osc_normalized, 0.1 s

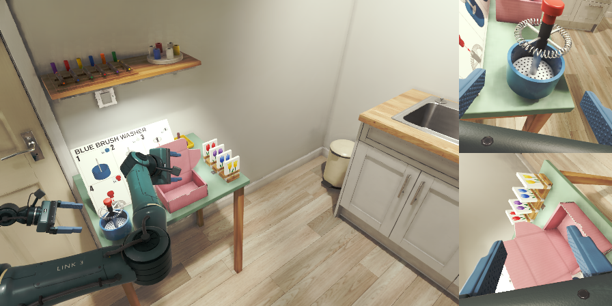R 639 -109 304, 79 14 -59, -49 -43 -76, 70. L 368 157 115, 77 -46 -45, -51 -86 0, 110. Base. Camera 154 -716 900, 64 50 -58, 61 -79 -1

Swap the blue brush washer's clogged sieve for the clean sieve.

done
